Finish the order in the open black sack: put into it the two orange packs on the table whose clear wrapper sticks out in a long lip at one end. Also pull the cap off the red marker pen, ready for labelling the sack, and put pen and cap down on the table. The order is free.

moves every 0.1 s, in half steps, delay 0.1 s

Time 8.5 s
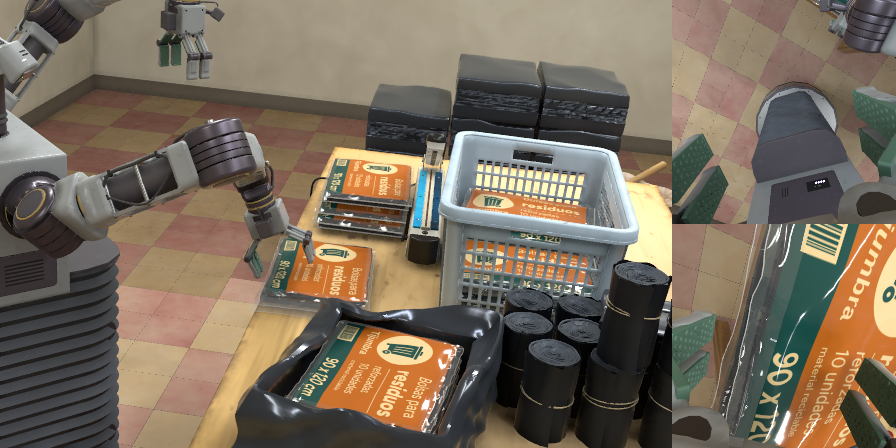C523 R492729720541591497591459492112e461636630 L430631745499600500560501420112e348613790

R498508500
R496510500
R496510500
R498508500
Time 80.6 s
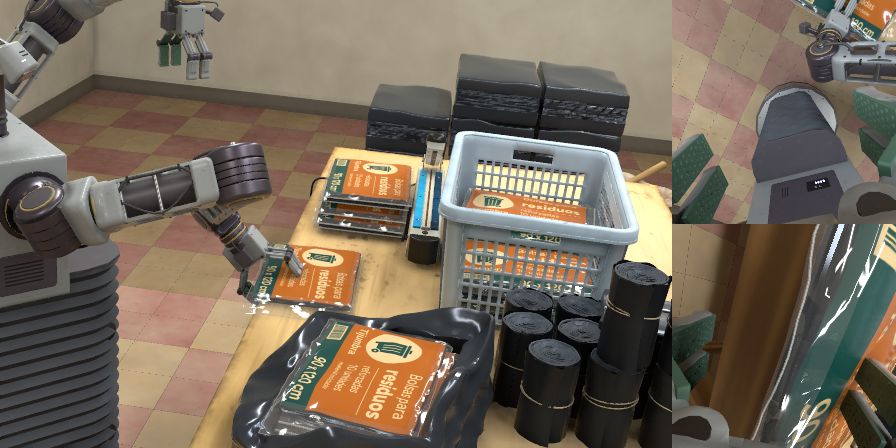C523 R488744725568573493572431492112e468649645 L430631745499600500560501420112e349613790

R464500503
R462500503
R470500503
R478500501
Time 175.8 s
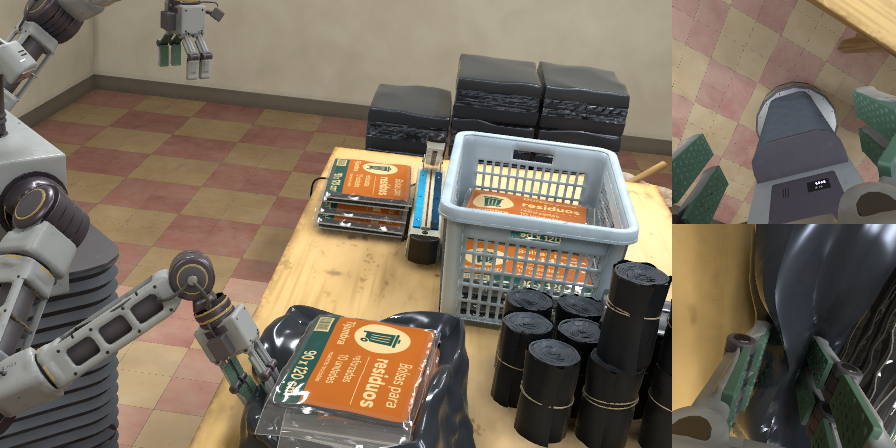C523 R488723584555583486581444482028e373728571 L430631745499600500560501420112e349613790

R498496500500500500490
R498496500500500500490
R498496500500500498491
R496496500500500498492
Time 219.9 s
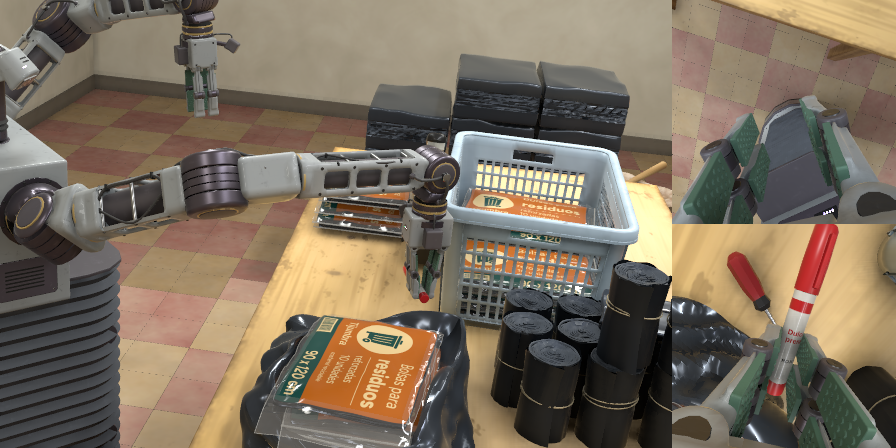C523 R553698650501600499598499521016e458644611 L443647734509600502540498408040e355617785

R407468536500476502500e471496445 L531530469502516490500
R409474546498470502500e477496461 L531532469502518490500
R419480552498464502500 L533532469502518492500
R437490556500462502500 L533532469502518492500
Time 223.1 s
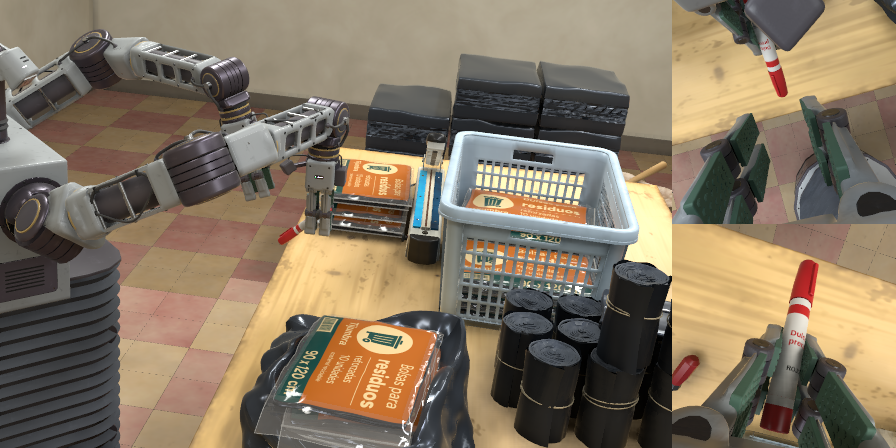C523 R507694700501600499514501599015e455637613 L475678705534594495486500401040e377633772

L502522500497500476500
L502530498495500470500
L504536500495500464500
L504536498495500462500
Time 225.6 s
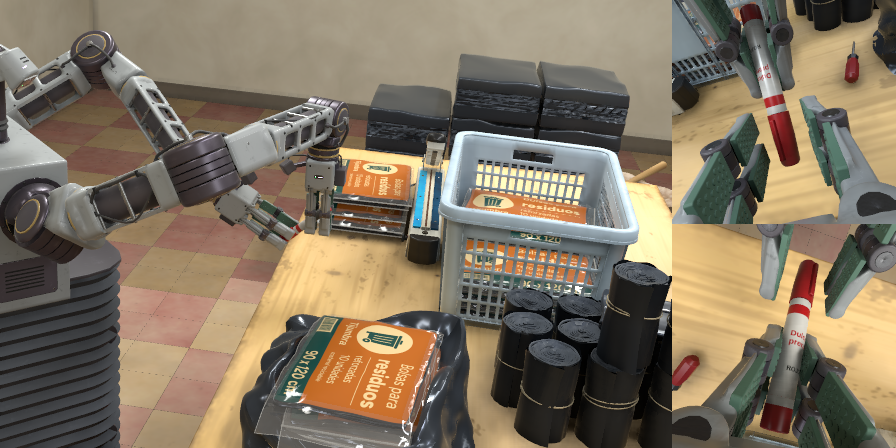C523 R507694700501600499514501599015e455637613 L490701702586549488486500401040e376635778

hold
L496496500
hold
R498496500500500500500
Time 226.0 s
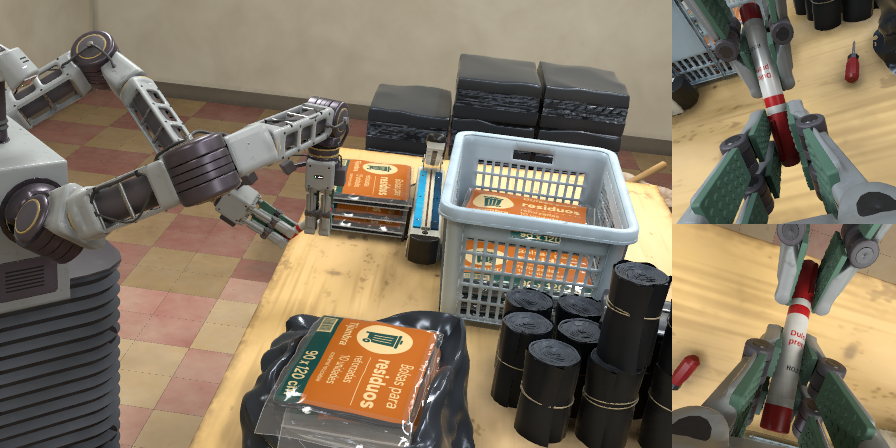C523 R507694700501600499514501599015e455637613 L490701702586549488486500401017e376635778

hold
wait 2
R498496500500500500519
hold
hold
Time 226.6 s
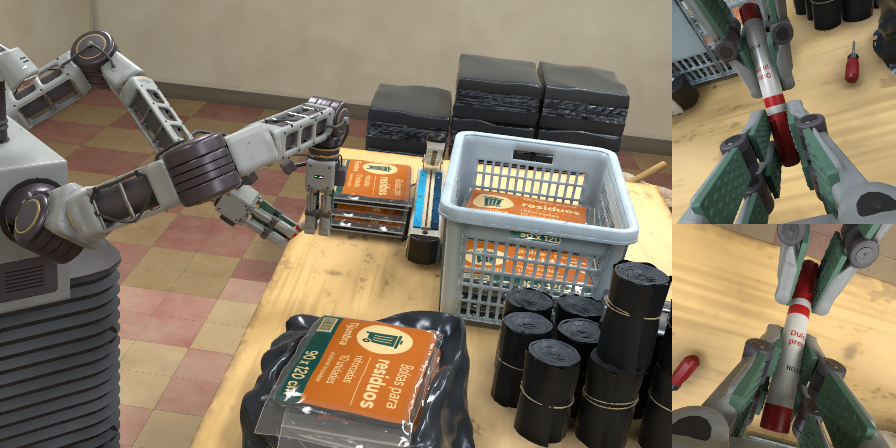C523 R508694700500600499514501599021e455637613 L490701702586549488486500401017e376635778

hold
hold
hold
L498496502500500502500
L496494502502500508500
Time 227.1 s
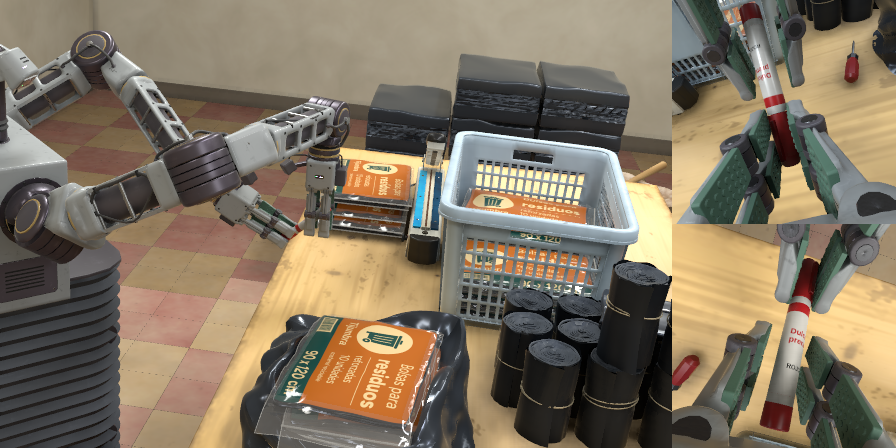C523 R508694700500600499514501599034e455637613 L490701702586549488486500401017e376635778

L494492500502500516500
L492488500503500524500e500492490
L492486500505500528500e506508498
L492486502505500532500
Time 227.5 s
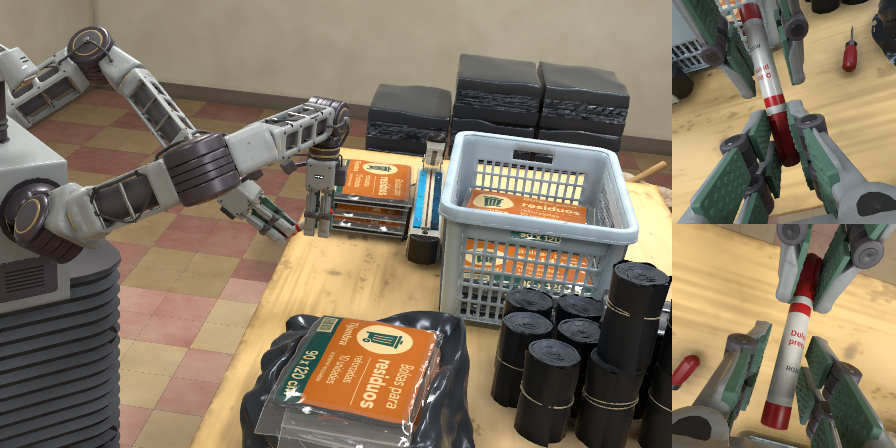C523 R507694700500600499514501599034e455637613 L489700702578562489486500401017e375632776

L492488500505500534500
R496496500 L490486500505500536500
L490488500505502536500
L490486500503502534500
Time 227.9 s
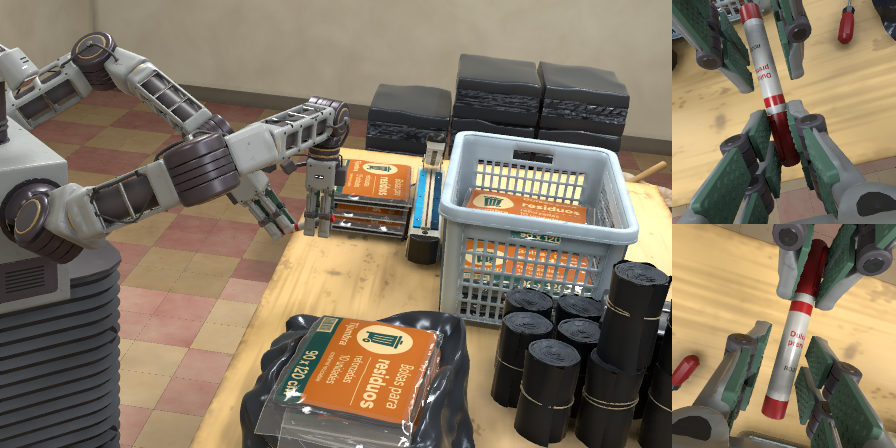C523 R507694700500600499514501599034e455637613 L488698702559580492486500401017e378636774

L490486500503500534500
L490486502505500532500
L490488500505500528500
L492490500502500520500
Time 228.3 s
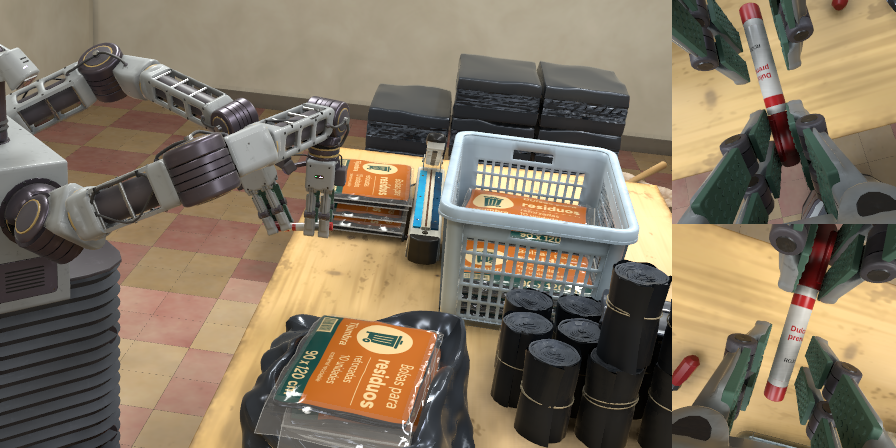C523 R507694700500600499514501599034e455637613 L486695702539592494485500401017e383640768

L494494500502500512500
L496494502
hold
L498496500500500500500
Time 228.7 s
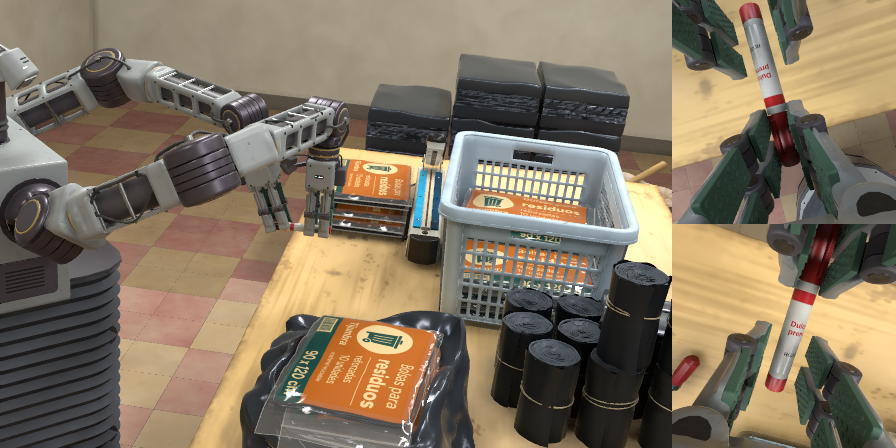C523 R507694700500600499514501599034e455637613 L486695702534594495485500401017e384641766

hold
L496498500
hold
R498496500500500500466
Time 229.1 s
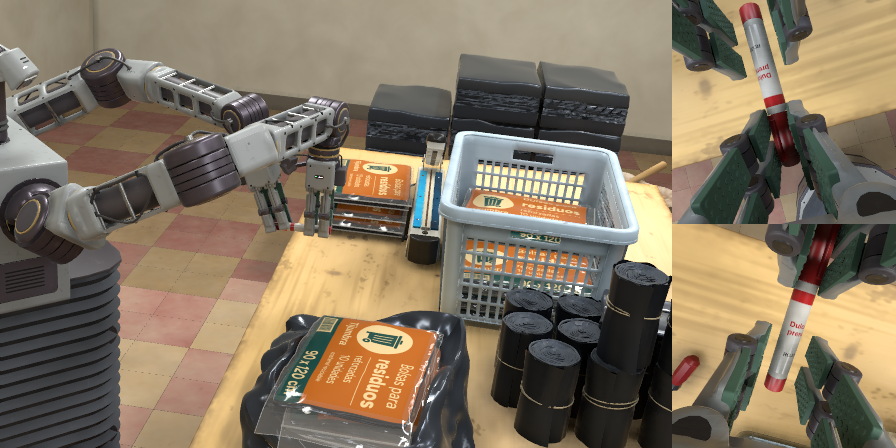C523 R507694700500600499514501599034e455637613 L486695702534594495485500401017e384641766

hold
hold
hold
hold
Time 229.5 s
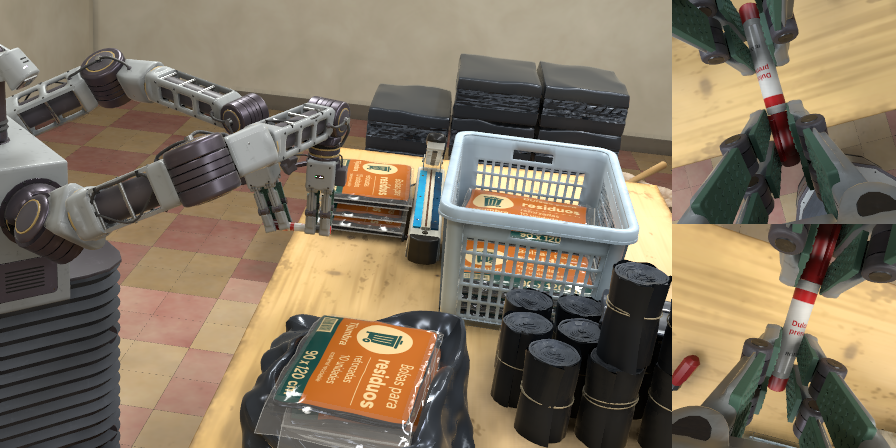C523 R508694700500600499514501599016e455637613 L486695702534594495486500401017e384641766

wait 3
L492496500
L484496502
L480496502
L476496503
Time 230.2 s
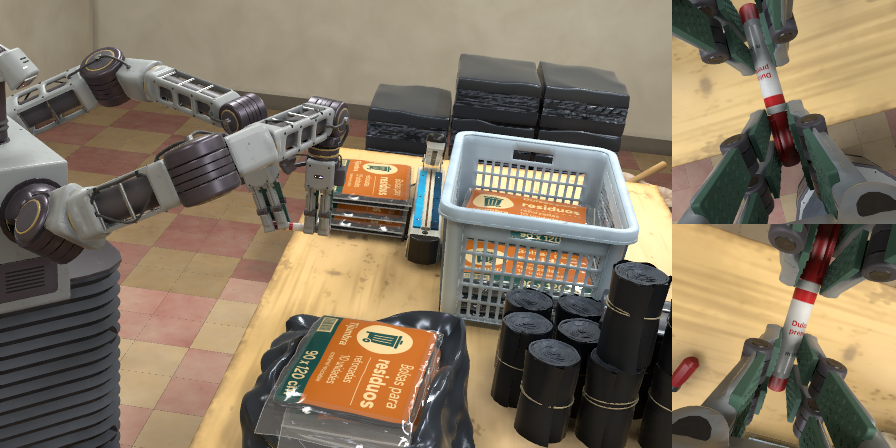C523 R507694700500600499514501599016e455637613 L484695703534594495486500401017e384641767

L476496503
L474496503
L468496505
L464496507
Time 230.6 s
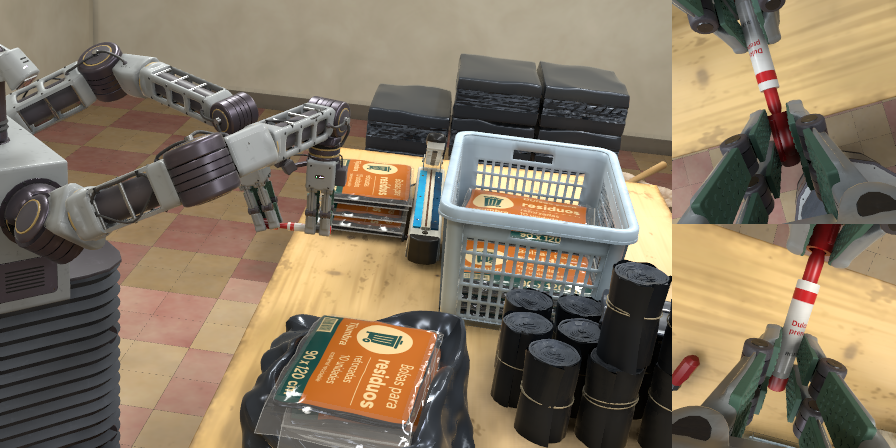C523 R508694700500600499514501599016e455637613 L479695703534594495486500401017e381638771

L464498505
L468498505
L480496502
Le500496496
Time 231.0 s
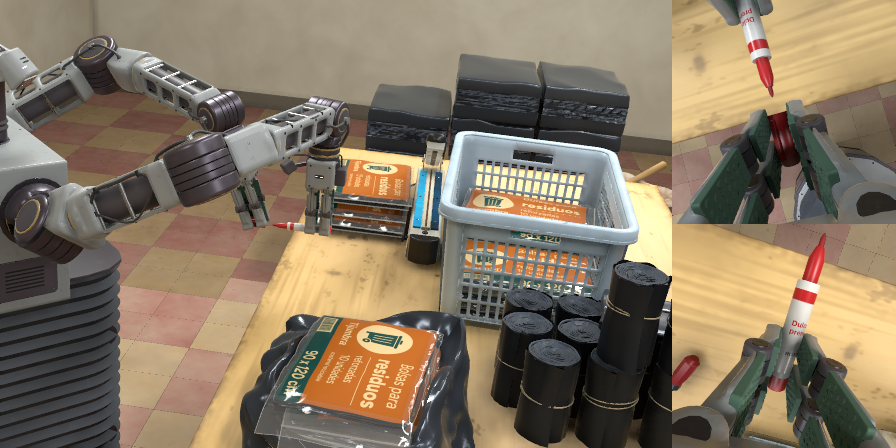C523 R507694700500600499514501599016e455637613 L473695704534594495485500401017e378636775

hold
L498498500
hold
hold
R502496492500508500500 L502500506500498500500
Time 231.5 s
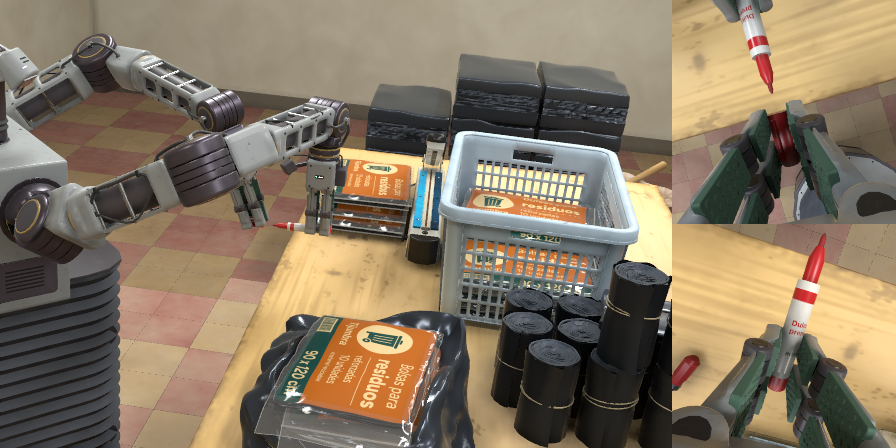C523 R508694700500600499514501599016e455637613 L473695704534594495486500401017e378636775

R510496480500514500500 L506502510500498502500
R519496468500524498500 L510506516500498504500
R525496459500530498500 L514508520500496504500
R529496453500536500500 L519510524500496504500
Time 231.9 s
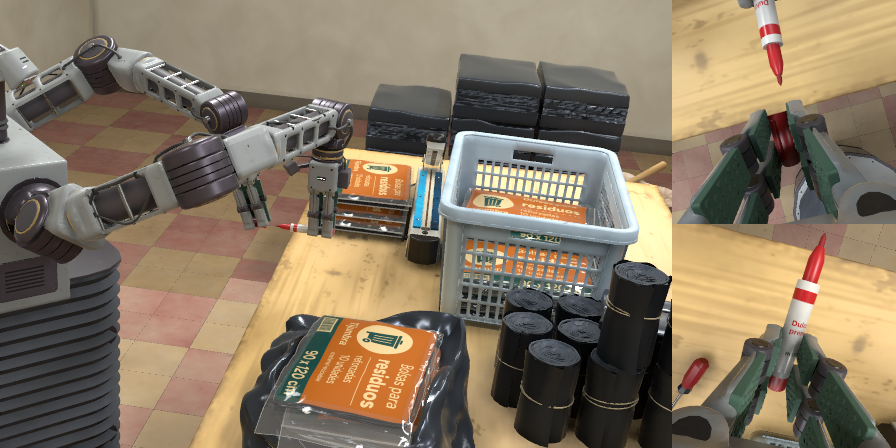C523 R511694695501600499526500596016e454638610 L476696706532595495487500401017e379638774

R531494449500538500500 L523512527500494504500
R531494447498538500500 L525516533500494506500
R533494447498538500500 L527516535502494506500
R533496449500538500500 L529516537502494506500
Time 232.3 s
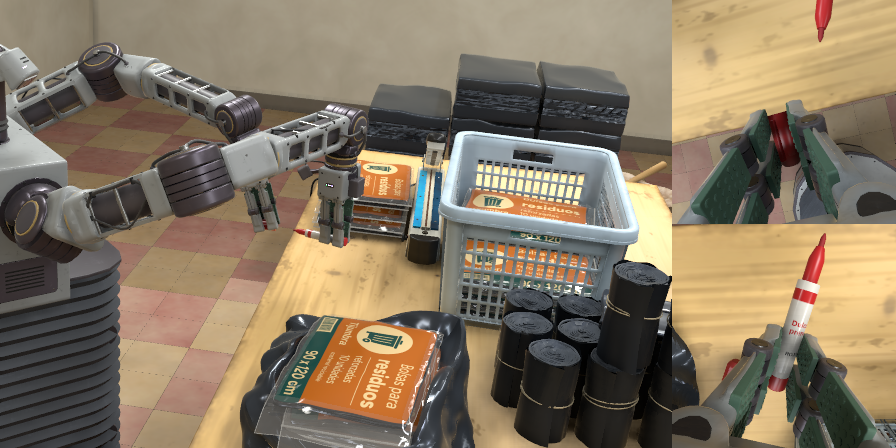C523 R518694684500600499551501586016e453640606 L481700713528596497491499400017e382642773

R533494447500540498500 L531518539500492506500
R531496447500540498500 L531520539500492506500
R531494449500540498500 L531520537500492506500
R533494447498540500500 L529520537500494506500
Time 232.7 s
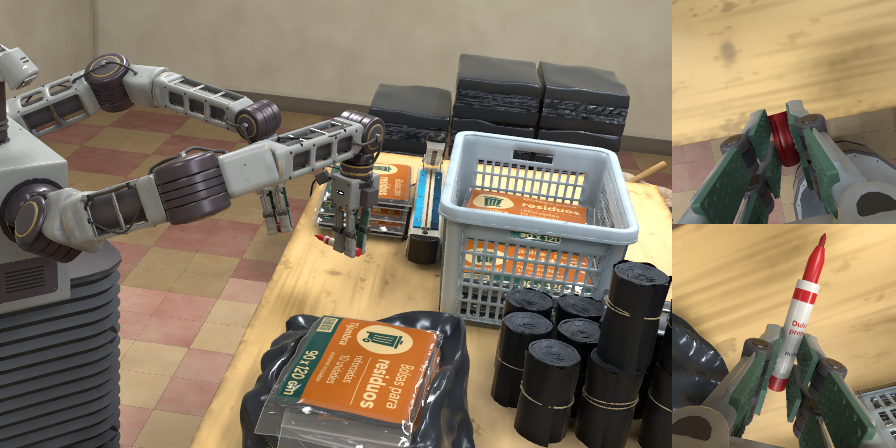C523 R525693673501600500574500568016e452642602 L488704720523597499496499400017e386648770

R535494447498538500500 L529522535500494506500
R539498447500538500500 L527524533502494506500
R547502447500540498500 L523528529502494506500
R563508446500538498500 L519530524
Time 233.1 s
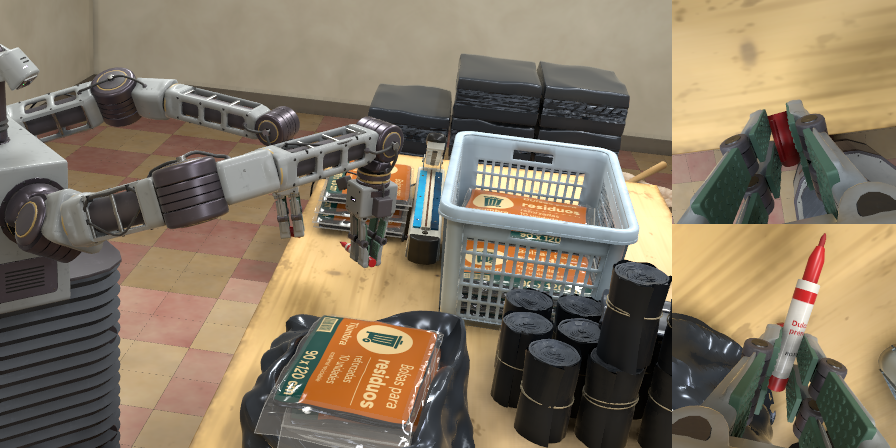C523 R533693662500600499590500544016e453643601 L495710727518598500501500400017e390655765

R579514450500534498500 L517530522500496502500
R583520460500526498500 L512528518
R583524470498520498500 L508528514500498502500
R573526478498514498500 L504526508
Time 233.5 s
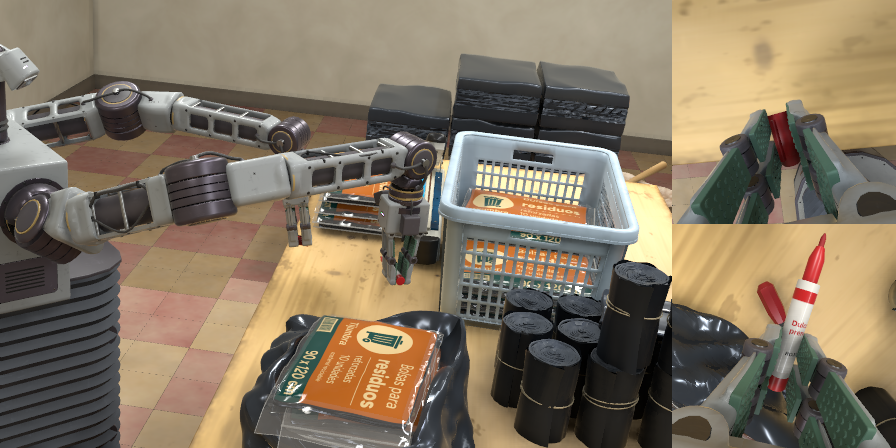C523 R550698652500600499597500523016e459645611 L499716731516599500503500400017e393660762

R564528482500510498500e538524577 L500522506
R556530487500508498500 L498518504
R548538489500506496500 L498518504
R540560491500504498500 L498522502
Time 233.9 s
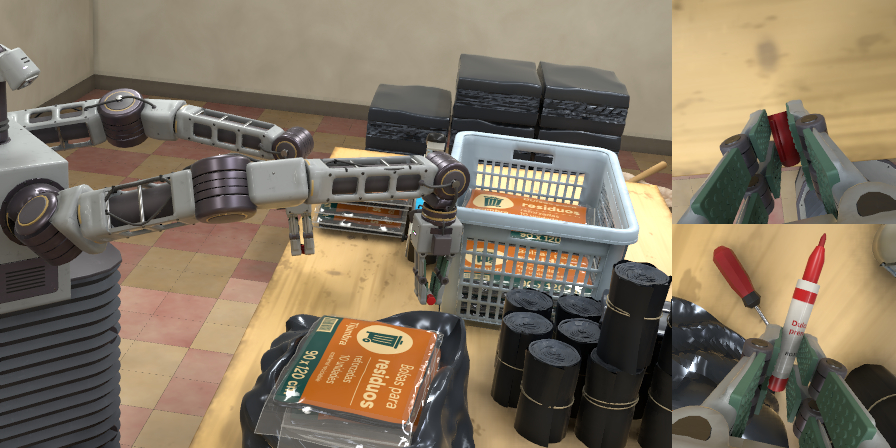C523 R564704648500600499599501515016e466651625 L500722732516599500503500400017e393663762

R530576493500502498500 L498524502
R518582498 L496520500
R508574498 L496516502
R500558498e508526518 L496512502
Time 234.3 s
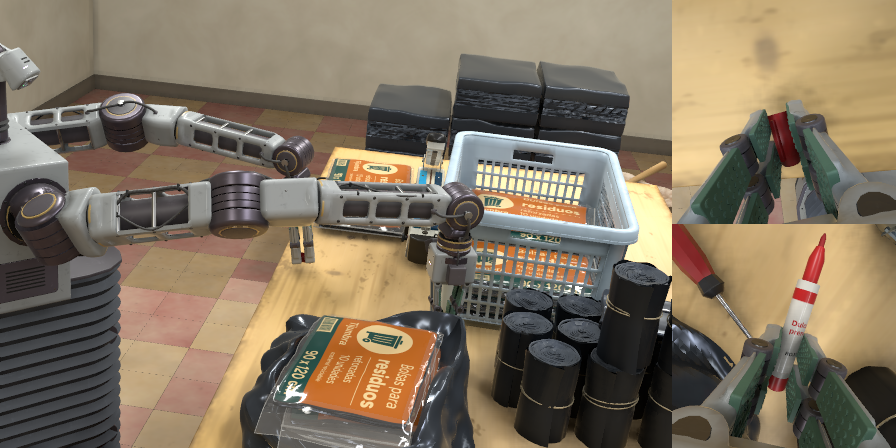C523 R570721646500600498599500513016e470661630 L500727732516599500503500400017e394666762

R494544500e509512524 L494512500
R494530502e505508524 L494510500
R494520500e504512520 L494508502
R494508498
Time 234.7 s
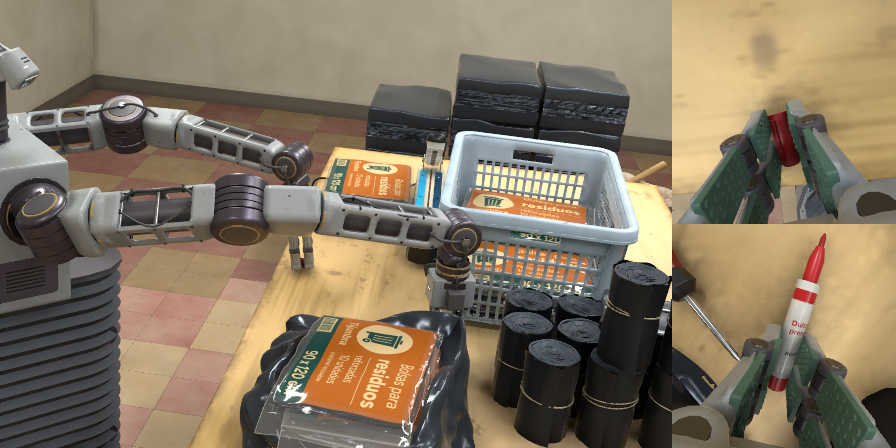C523 R571730646501600499599500513016e470660633 L500730733516599500503500400017e394667762

hold
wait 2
L496496500
R492496502
hold
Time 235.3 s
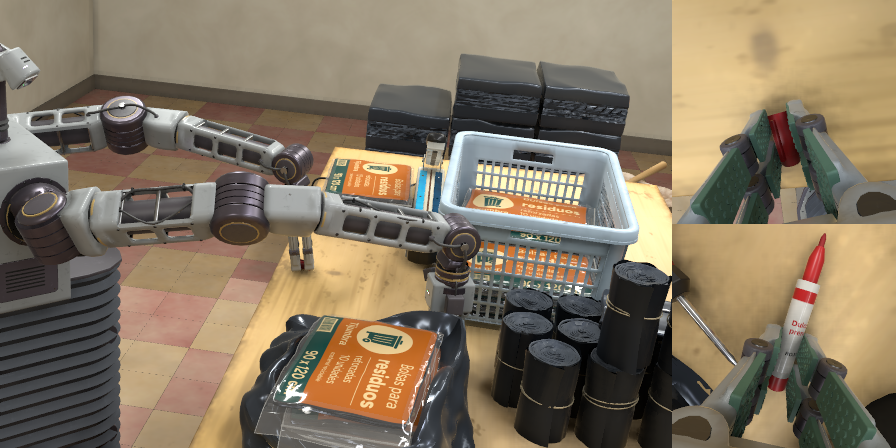C523 R571731646500600499599500513016e470660633 L500730733516599500503500400017e394667762

R492496502
hold
hold
hold
R494496500500500500516
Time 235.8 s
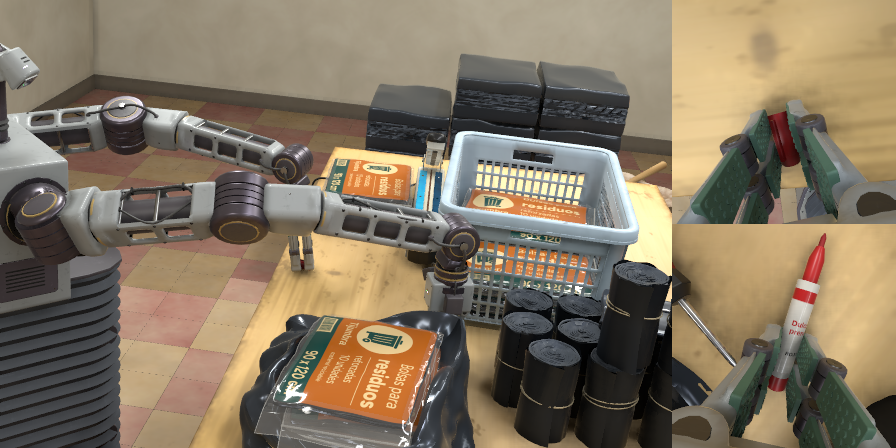C523 R570731646501600499599500513016e470660632 L500730733516599500503500400017e394667762

L496498500
L496500500
L494502500
L494502500
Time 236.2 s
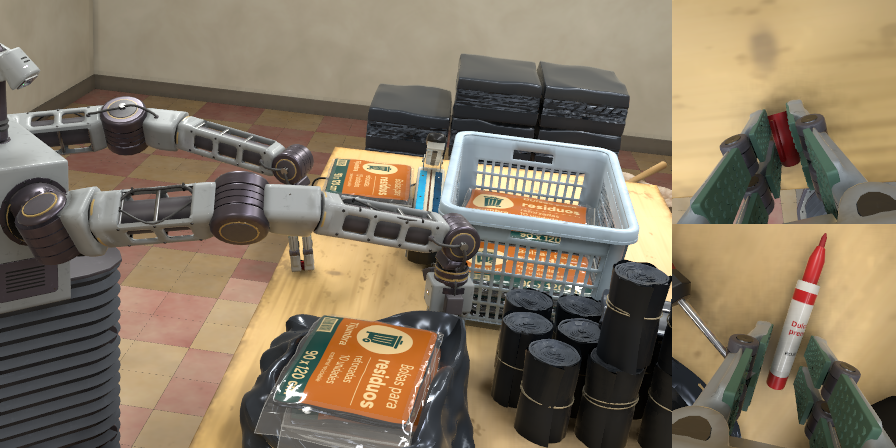C523 R570731646500600499599500513032e470660632 L500731733516599500503500400017e394667762

L494496500
R494496500
L496496500
hold
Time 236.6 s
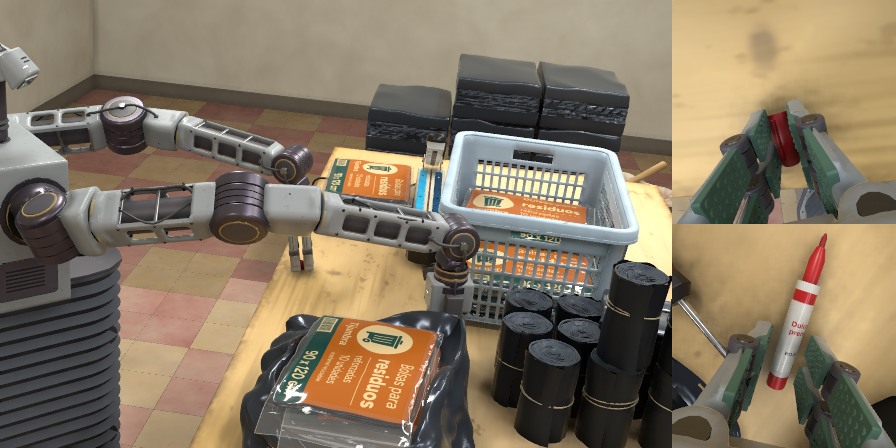C523 R570731646500600499599500513032e470660632 L500731733516599500503500400017e394667762

hold
hold
R492476500 L496496502500500500525
R490456500e500500498
R486432500
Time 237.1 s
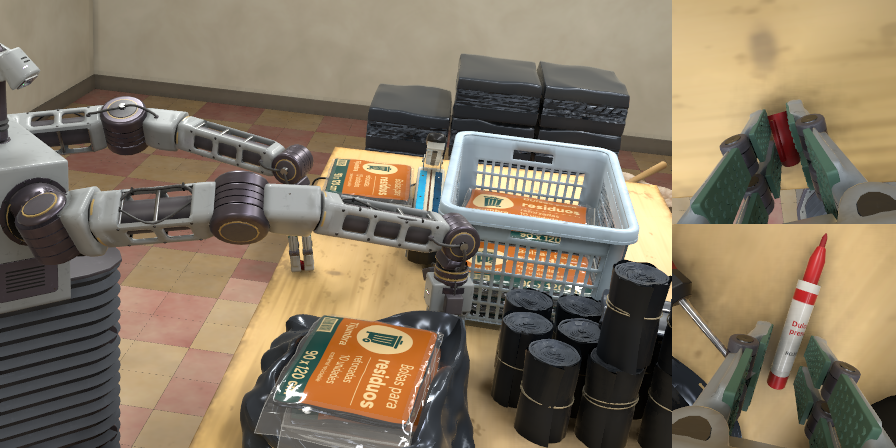C523 R570729646500600499599500513032e469658631 L500731733515599500503500400026e394667762

R484420500 L494494500
R482400502 L494480500
R474392505 L494464500
R458402503 L490450500
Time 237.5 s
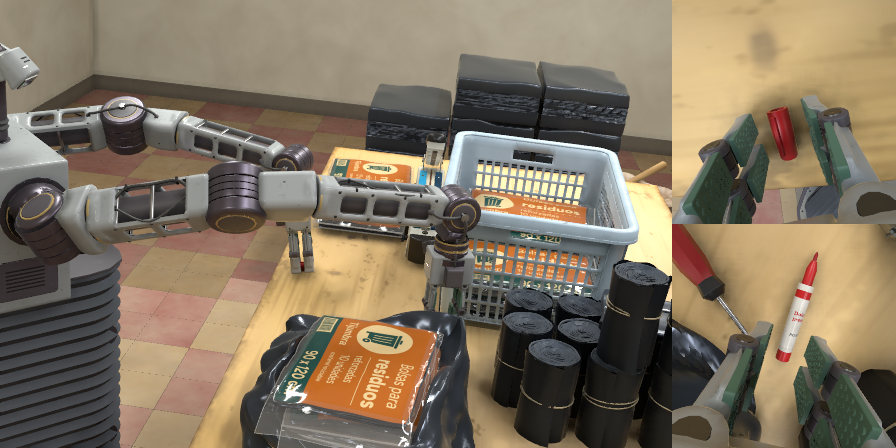C523 R568712647501600499599499513032e466650629 L500729733515599500503500400042e394666762

R446416505e475464457 L486446500
R438432506 L478442503
R434444508 L468442503
R428452508 L458438503
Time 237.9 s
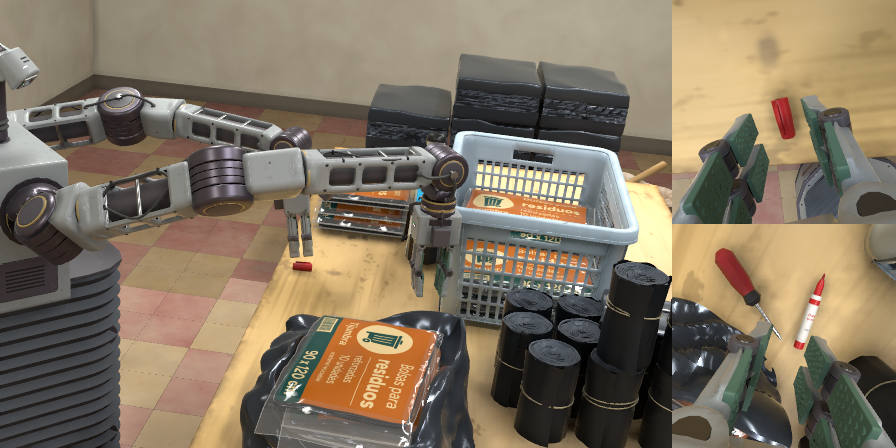C523 R558696648501600499599499513032e459641616 L498718733515599501503500400042e391659766

R424452510 L448432503
R424452510 L442424503
R434458508 L436418504
R450470505 L436418504
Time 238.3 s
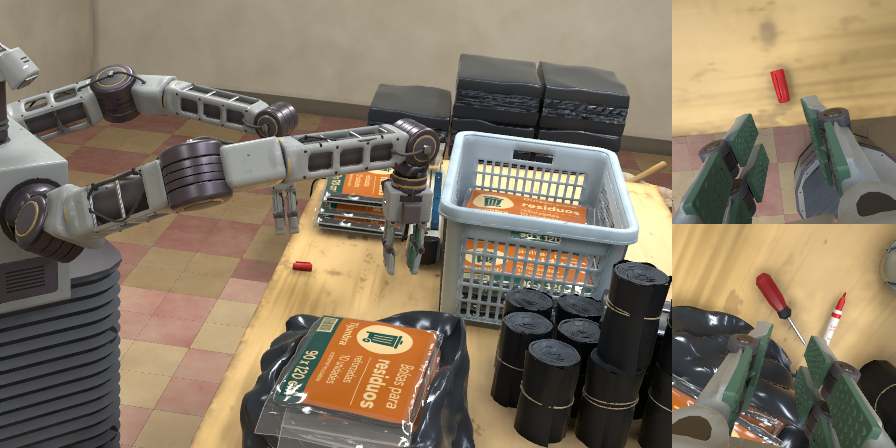C523 R543686650501600499599499513032e451637604 L487704734516599501503500400042e384647777

R472484503 L442426503e467456525
R488494502 L450434503
L460448503
L472464503
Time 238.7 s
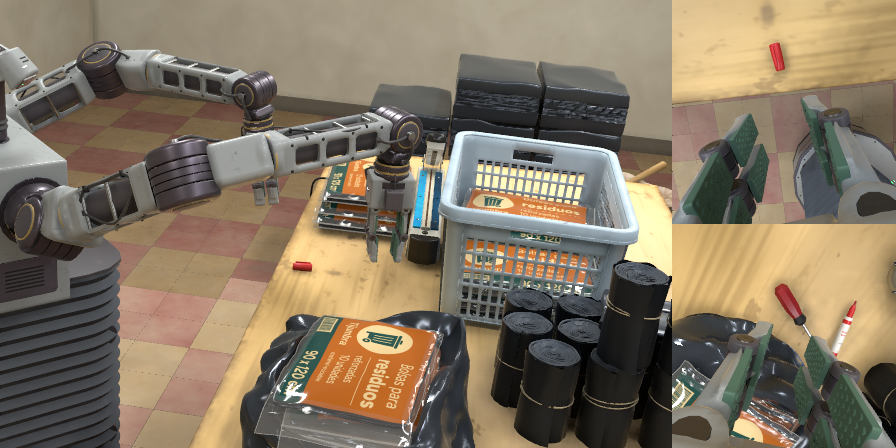C523 R538684651501600499599499513032e449636603 L476689734516599501503500400042e377639782

L482478502
L492488500500500500500
L496496500
hold
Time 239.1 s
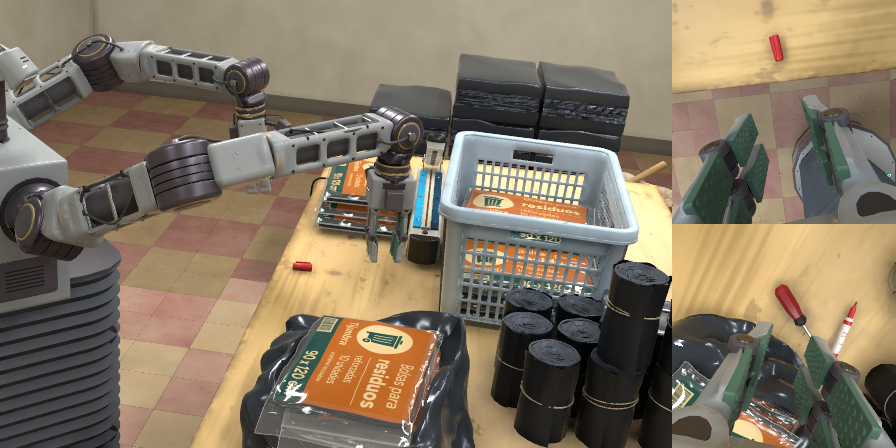C523 R538684651501600499599500513032e449636603 L474686734516599500503500400042e375637783

hold
L496498500
hold
R498496498
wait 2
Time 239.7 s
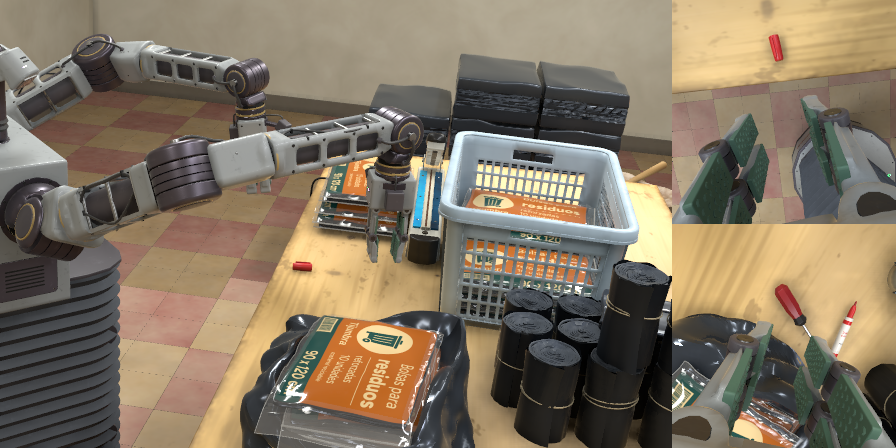C523 R538684651501600499599500513032e449636603 L473686734515599500503500400042e375638783

hold
hold
hold
hold
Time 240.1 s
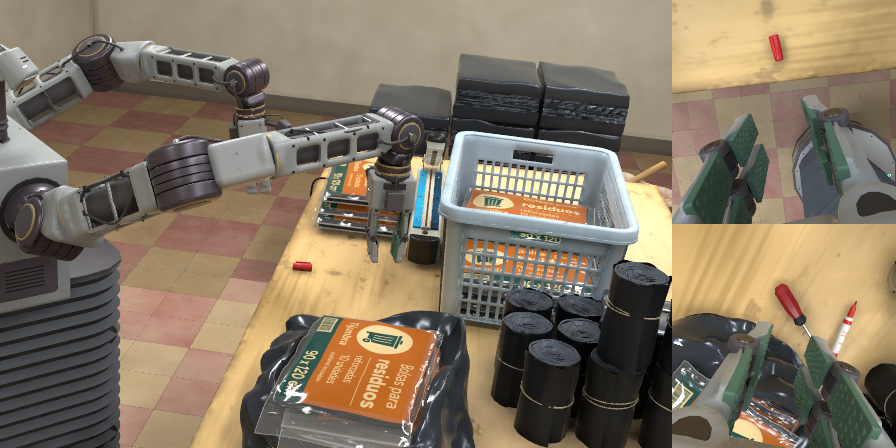C523 R538684651500600499599500513032e449636603 L474686734515599500503500400042e375638783

hold
hold
hold
hold
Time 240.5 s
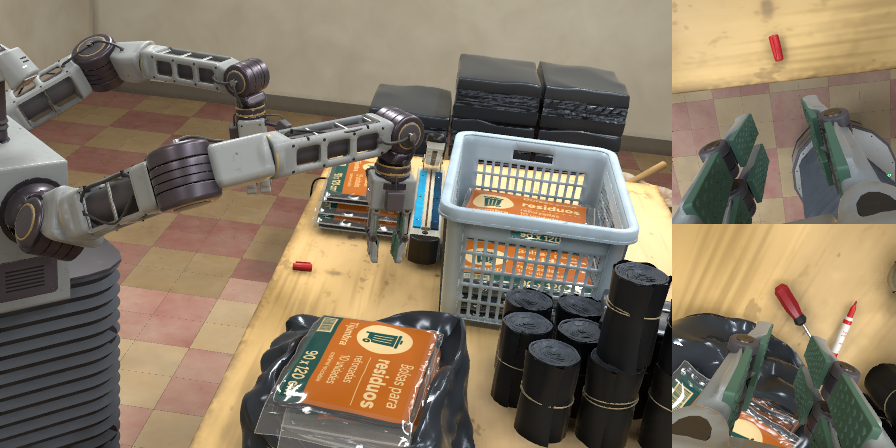C523 R538684651500600499599500513032e449636603 L474686734515599500503500400042e375638783

done
